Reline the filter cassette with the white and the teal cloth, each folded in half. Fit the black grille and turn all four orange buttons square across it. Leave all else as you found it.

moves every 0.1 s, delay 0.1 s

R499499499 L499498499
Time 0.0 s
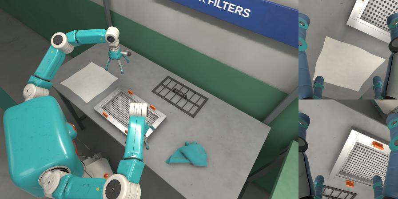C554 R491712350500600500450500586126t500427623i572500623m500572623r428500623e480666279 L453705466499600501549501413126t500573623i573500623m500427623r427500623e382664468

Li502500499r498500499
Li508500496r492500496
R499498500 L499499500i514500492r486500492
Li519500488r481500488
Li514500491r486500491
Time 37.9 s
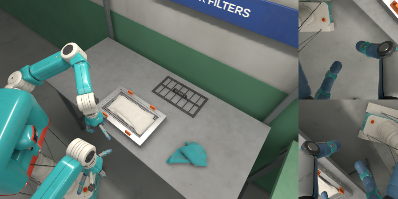C554 R449702305500600501414500551035t500476623i596500608m500524623r404500609e410653244 L439712360500600500572500570034t500524623i596500608m500476623r406500611e413653429

B545474477
B552474469
L501500499 B559473462
B564472458
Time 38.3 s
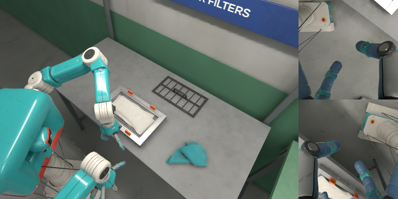C554 R465702289500600500422500563035t500476623i596500608m500524623r404500609e419653232 L464712345500600500581500559034t500524623i596500608m500476623r406500611e453653413

R500500499 B568471456
B569469455
R500499499 B568468455
B566467458
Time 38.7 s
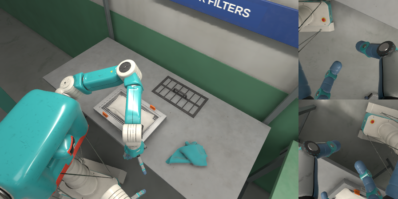C554 R481703266500600500434500575035t500476623i596500608m500524623r404500609e425653220 L490713322500600500590500544034t500524623i596500608m500476623r406500611e486653395

B562466463
B557465469
B550464475
B541462483
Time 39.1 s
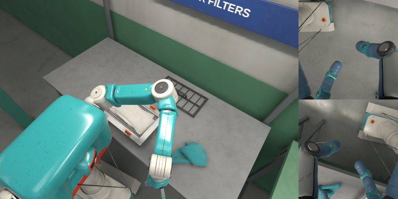C554 R494703240500600500449500586035t500476623i596500608m500524623r404500609e430653205 L513713293500600500596500527034t500524623i596500608m500476623r406500611e522653365

B531461492
B521460502
B511459512
R499498502 B502458522
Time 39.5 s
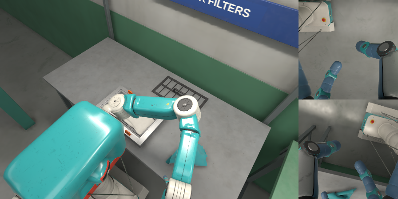C554 R500703224500600501458499591035t500476623i596500608m500524623r404500609e433653196 L523713275499600500599501517034t500524623i596500608m500476623r406500611e539653347

L498498502 B499458531
R500498504 B501460527
B504461531
B507462553
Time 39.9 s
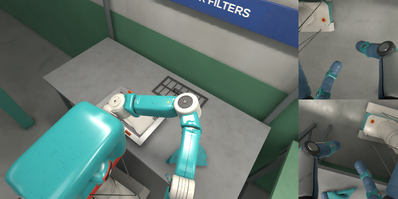C554 R505702227500600500455500589035t500476623i596500608m500524623r404500609e439653195 L526712278500600499598500520034t500524623i596500608m500476623r406500611e540653349

L500498503500499500500 B510463571
R500497505499499500500 B512465580
L500499501 B513468588
B515471596
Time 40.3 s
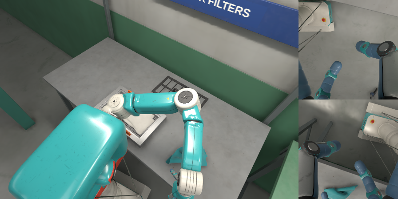C554 R519702232500600500445500583035t500476623i596500608m500524623r404500609e457653193 L534712286500600500595500532034t500524623i596500608m500476623r406500611e541653358

L501499501 B518474602
R500499502 B519477604
L500499500 B520481606
B521485607
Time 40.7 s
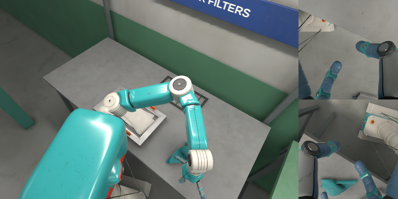C554 R541702247500600500428500570035t500476623i596500608m500524623r404500609e489653197 L545713303500600500586500551034t500524623i596500608m500476623r406500611e536653376

L500499501 B522488607
B522492607
B522495604
R500499501 B522499596
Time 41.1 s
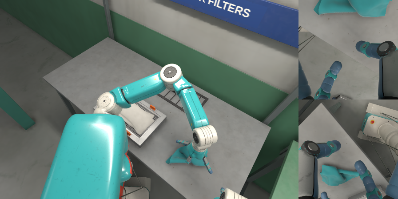C554 R562703270500600500414500551035t500476623i596500608m500524623r404500609e523653209 L553713326500600500571500570034t500524623i596500608m500476623r406500611e526653394

B522502584
B520505573
B518508559
R499498499 B516511542
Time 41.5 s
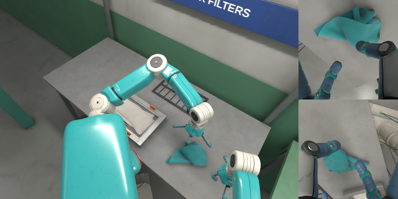C554 R577703299500600500404500528035t500476623i596500608m500524623r404500609e554653230 L554713350500600500552500586034t500524623i596500608m500476623r406500611e511653409

L500499499 B514513525
R500499498 B511515512
R499499497 L500498498 B507516502
B502517491
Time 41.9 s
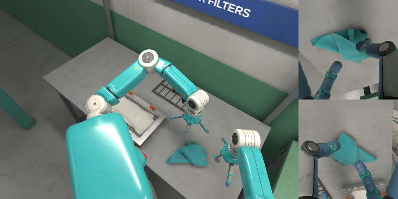C554 R583703316500600500401500514035t500476623i596500608m500524623r404500609e570653245 L553713364500600500539500592034t500524623i596500608m500476623r406500611e502653417

hold
hold
hold
hold
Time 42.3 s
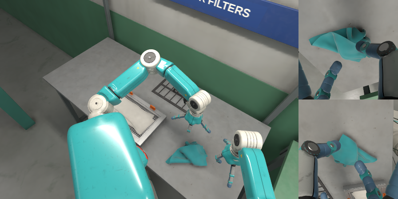C554 R584703314500600500401500516035t500476623i596500608m500524623r404500609e570653243 L555712362500600500541500591034t500524623i596500608m500476623r406500611e505653416

hold
hold
hold
R498502503498493500500t500498500m500503500 L493501501500501500500t500501500m500499500 B500500500
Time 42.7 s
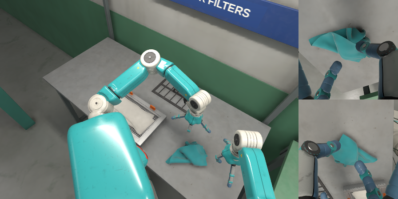C554 R584703315500600500401500516035t500476623i596500608m500524623r404500609e570653243 L555713363500600500541500591034t500524623i596500608m500476623r406500611e505653416

R497505507497484501500t500489500m500511500 L487503503500502500500
R497508512495477502500t500488500m500513500 L483505506500503500500
R495509514494472502500m500510500 L476505506500505500500
R494510515493469502500 L474505506500505500500
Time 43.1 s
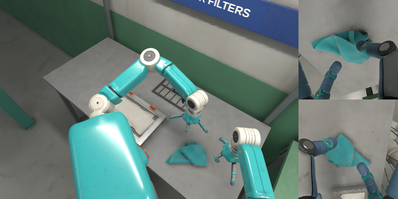C554 R584705317499600495400499495051t500467624i596500608m500532623r404500609e571655248 L551714364500600500543500590036t500525623i596500608m500476623r406500611e504653419

R496511516493469502500 L476506507500505500500
R496512515493469502500 L477507507500504500500
R495511514493469502500 L476506506500504500500
R494511514494469502500 L475506506500505500500
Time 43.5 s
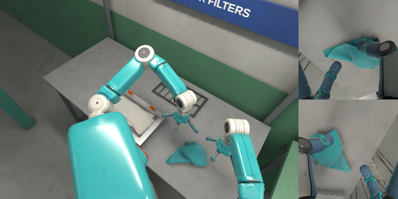C554 R582711324500599484413492451060t500464623i596500608m500537623r404500609e570658260 L541717367500600500550500587036t500525623i596500608m500476623r406500611e498654426

R495511514494470502500 L476506506500505500500
R496511515493470501500 L478506506500504500500
R495511514493469501500 L480505505500504500500
R494511514493469502500 L483503504500503500500
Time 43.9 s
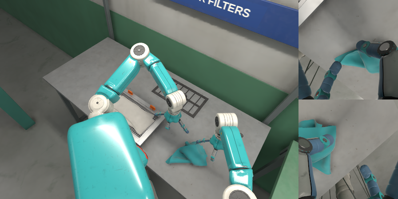C554 R580716330507597476444484419060t500464623i596500608m500537623r404500609e568662271 L531721370500600500556500583036t500525623i596500608m500476623r406500611e492655431

R494511513494469502500 L486502502500503500500
R495511513494470502500 L489502502500503500500
R495511513493469502500 L490503502
R495511514493469502500 L489502503501502500500
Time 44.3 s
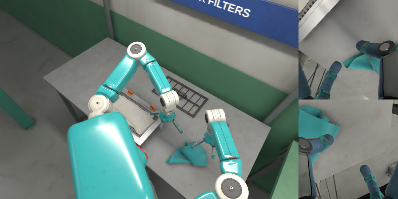C554 R578721336516595472487474404060t500464623i596500608m500537623r404500609e566665279 L524722372501600499559500580036t500525623i596500608m500476623r406500611e488655434

R495510514493470502500 L489502503501502500500
R495511514493469502500 L489502502500502501500
R495511514494469502500 L489502502500502501500
R495512514494470502500 L489502502500502500500
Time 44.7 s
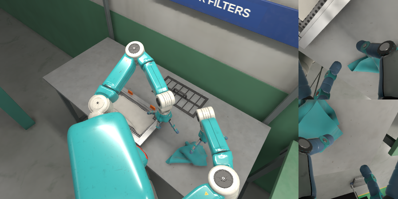C554 R577727342527592472531464412060t500464623i596500608m500537623r404500609e562667285 L520724373500600500562500579036t500525623i596500608m500476623r406500611e486656436

R495513514494472502500 L490501502500502500500
R497518514495480502500 L493501502
R499522513497489501500 L496500501
R500522511499495500500
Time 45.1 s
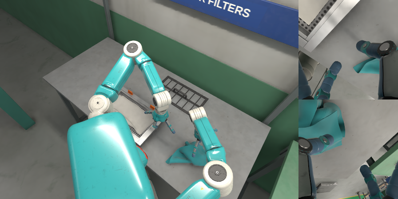C554 R576734349534591476563459434060t500464623i596500608m500537623r404500609e560671290 L516725374500600500564500577036t500525623i596500608m500476623r406500611e483656437

R500518509
R500510504
hold
hold
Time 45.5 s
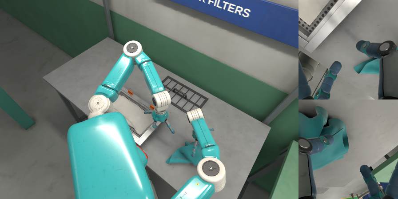C554 R576742352535591476566458438060t500464623i596500608m500537623r404500609e557676294 L516725374500600500564500577036t500525623i596500608m500476623r406500611e483656437

R499498500
hold
R499499500500501500500t500505500m500496500
R498501499501503501500m500495500
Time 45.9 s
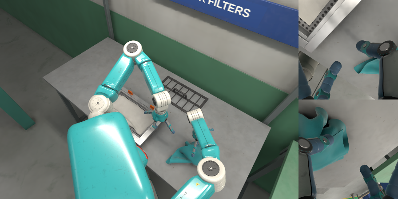C554 R576742353535591476566458438060t500464623i596500608m500537623r404500609e557676294 L516725374500600500564500577036t500525623i596500608m500476623r406500611e483656437

R497504499501505501500m500495500
R497506499501507501500t500505499i499500501m500493499r500500501
R497506499501507501500t500501500i501500500m500498500r499500500
R497505499501507502500
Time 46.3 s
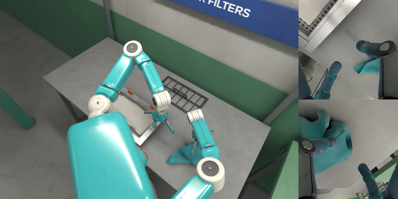C554 R575744352532591475562460433049t500469623i596500609m500531623r404500608e557678295 L516725374500600500564500577036t500525623i596500608m500476623r406500611e483656437

R497506499501507502500
R497508499501506501500t500499500m500501500
R497510499501505501500
R498511498
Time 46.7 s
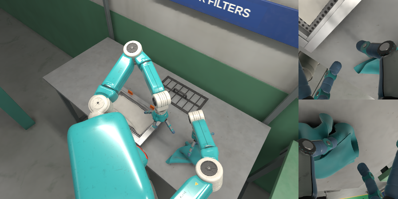C554 R574747352527592473556462426048t500469623i596500609m500530623r404500608e557681296 L516725374500600500564500577036t500525623i596500608m500476623r406500611e483656437

R499511497
R499506498
R499501499
hold
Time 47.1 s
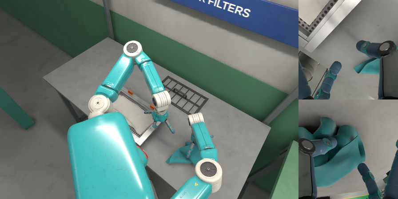C554 R574752351526593473554463425049t500469623i595500609m500531623r404500608e557683295 L516725374500600500564500577036t500525623i596500608m500476623r406500611e483656437

hold
R499500498t500504500i501500499m500496500
R499502496t500505500m500495500
Rt500505500
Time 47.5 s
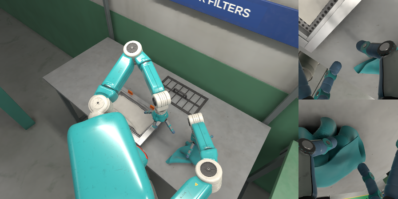C554 R574752351526593473554463425047t500470623i595500610m500530623r404500608e557683295 L516725374500600500564500577036t500525623i596500608m500476623r406500611e483656437

Rt500505500m500495500
R499499500t500505500m500495500
Rt500505500m500495500
Rt500505500m500495500
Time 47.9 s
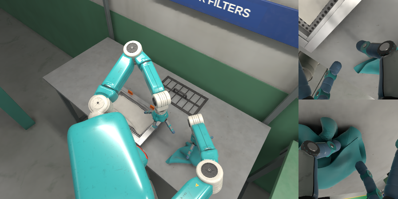C554 R574753350526593473554463425035t500477623i595500610m500524623r404500608e558684294 L516725374500600500564500577036t500525623i596500608m500476623r406500611e483656437

Rt500505500m500495500
Rt500505500m500495500
Rt500505500m500495500
Rt500505500m500495500
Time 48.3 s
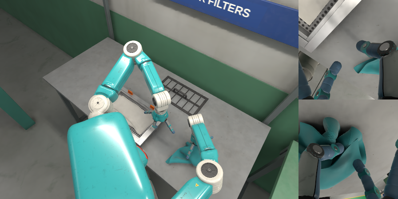C554 R574753350526593473554463425023t500483623i595500610m500519623r404500608e557684295 L516725374500600500564500577036t500525623i596500608m500476623r406500611e483656437

Rt500505500m500495500
Rt500505500m500495500
Rt500505500m500495500
Rt500505500m500495500
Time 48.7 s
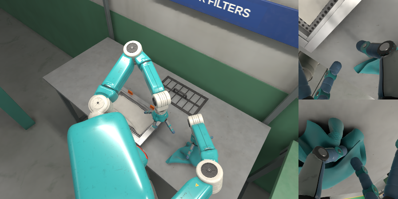C554 R574753350526593473554463425011t500489623i595500610m500513623r404500608e557684295 L516725374500600500564500577036t500525623i596500608m500476623r406500611e483656437

Rt500505500m500494500
Rt500505500m500494500
Rt500505500m500494500
Rt500506499m500492501
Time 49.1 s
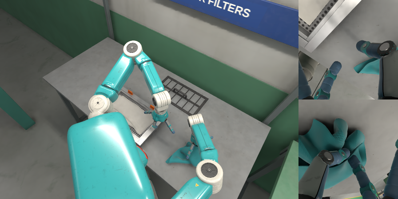C554 R574753350526593473554463425001t500494624i595500610m500508624r404500608e557684295 L516725374500600500564500577036t500525623i596500608m500476623r406500611e483656437

Rt500507499m500490500
Rt500507497m500489496
Rt500512493i499500500m500482491r503500503
Rt500517490i497500503m500474486r505500504
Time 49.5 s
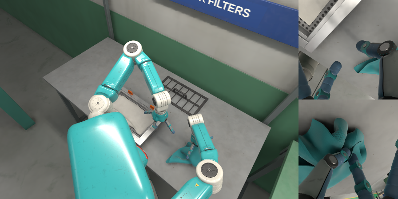C554 R574753350526593473554463425000t500495626i595500610m500507628r404500608e557684295 L516725374500600500564500577036t500525623i596500608m500476623r406500611e483656437

Rt500517490i495500504m500473486r505500504
Ri495500504r505500504
Ri495500504r505500504
Rt500518489i495500503r505500504
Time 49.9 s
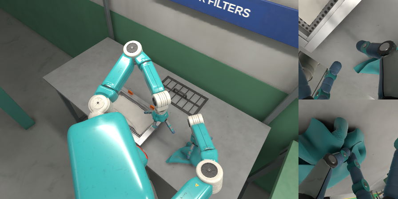C554 R573753350526593473554463425000t500495626i590500614m500505627r409500613e557684295 L516725374500600500564500577036t500525623i596500608m500476623r406500611e483656437

Rr506500504
Ri498500501r505500503
Ri495500503
Ri494500503r504500502
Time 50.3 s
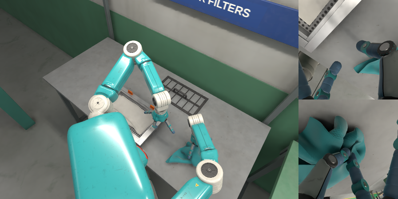C554 R574753350526593473554463425000t500495626i585500617m500505627r415500617e557684295 L516725374500600500564500577036t500525623i596500608m500476623r406500611e483656437

Rr505500503
Rr505500503
Ri496500502r504500502
Rr502500501
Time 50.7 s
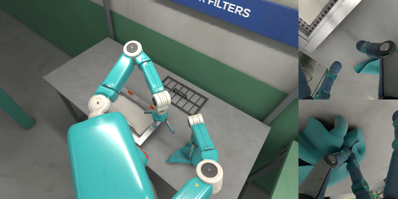C554 R574753350526593473554463425000t500495626i579500620m500505627r420500620e557684295 L516725374500600500564500577036t500525623i596500608m500476623r406500611e483656437

hold
Rr501500500
hold
Rr502500500
